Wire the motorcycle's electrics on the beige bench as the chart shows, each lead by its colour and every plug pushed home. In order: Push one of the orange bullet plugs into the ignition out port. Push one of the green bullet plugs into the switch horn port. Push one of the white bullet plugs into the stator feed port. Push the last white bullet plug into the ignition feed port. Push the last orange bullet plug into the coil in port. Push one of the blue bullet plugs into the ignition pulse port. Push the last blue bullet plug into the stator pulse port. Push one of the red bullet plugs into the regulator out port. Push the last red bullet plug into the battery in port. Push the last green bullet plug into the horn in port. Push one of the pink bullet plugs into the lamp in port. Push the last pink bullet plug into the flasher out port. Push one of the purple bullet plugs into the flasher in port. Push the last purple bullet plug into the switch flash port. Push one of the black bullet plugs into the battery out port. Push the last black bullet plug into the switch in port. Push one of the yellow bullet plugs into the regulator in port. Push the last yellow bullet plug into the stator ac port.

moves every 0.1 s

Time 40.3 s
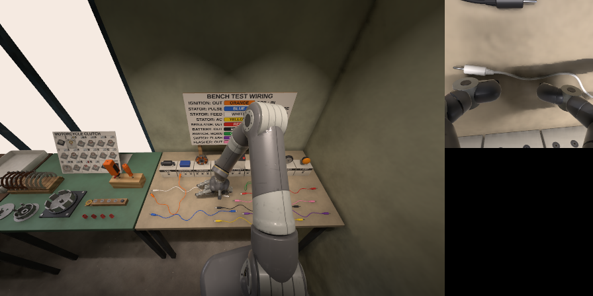C543 R491719383490599512401490504040t500467658i530625657m500531660r470625657e527561343

R515497496494538500500
R514498495494538500500
R513499496495535499500
R511500497495529499500
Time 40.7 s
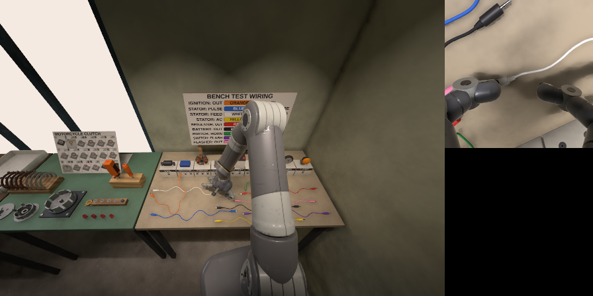C543 R498717381497600507423493564040t500467658i530625657m500531660r470625657e525559341

R508501497496522500500
R505503499497515500500
R501503500499509500500
hold
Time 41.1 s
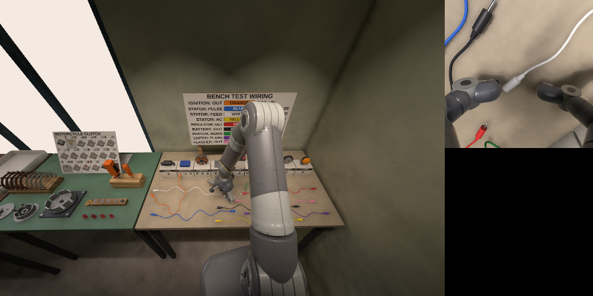C543 R500718380498600503442496582040t500467658i530625657m500531660r470625657e524560342

hold
R500500500500500500500
hold
R500501500500501500500t500504500m500496500
